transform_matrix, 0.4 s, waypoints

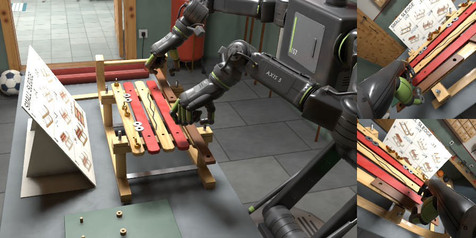R 501 -156 182, 0 -2 -100, 100 1 0, 21, tips 16 22 107, 17 72 108, 7 44 74, -10 40 66, -21 39 59. L 502 175 179, 0 0 -100, -99 14 0, 21, tips 17 -22 106, 17 -73 108, 6 -44 74, -10 -41 65, -22 -40 58. Base. Camera 791 1019 703, -25 -83 -49, -96 26 4
right matrix: -0.009 1.000 -0.003 0.501 1.000 0.009 -0.017 -0.156 -0.017 -0.003 -1.000 0.182; gripper: 0.021; thumb: 0.016 0.022 0.107; index: 0.017 0.072 0.108; middle: 0.007 0.044 0.074; ring: -0.010 0.040 0.066; little: -0.021 0.039 0.059
left matrix: -0.144 -0.990 -0.003 0.502 -0.990 0.144 0.000 0.175 0.000 0.003 -1.000 0.179; gripper: 0.021; thumb: 0.017 -0.022 0.106; index: 0.017 -0.073 0.108; middle: 0.006 -0.044 0.074; ring: -0.010 -0.041 0.065; little: -0.022 -0.040 0.058
base: 0.000 0.000 0.000

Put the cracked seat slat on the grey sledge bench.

right matrix: -0.010 1.000 -0.002 0.547 0.993 0.009 -0.114 -0.050 -0.114 -0.004 -0.994 0.188; gripper: 0.022; thumb: 0.016 0.021 0.106; index: 0.016 0.072 0.108; middle: 0.007 0.044 0.073; ring: -0.010 0.040 0.065; little: -0.021 0.039 0.060
left matrix: -0.591 -0.807 -0.002 0.533 -0.807 0.591 -0.003 0.203 0.004 0.000 -1.000 0.178; gripper: 0.022; thumb: 0.017 -0.021 0.107; middle: 0.006 -0.043 0.074; ring: -0.010 -0.040 0.066; little: -0.021 -0.040 0.059
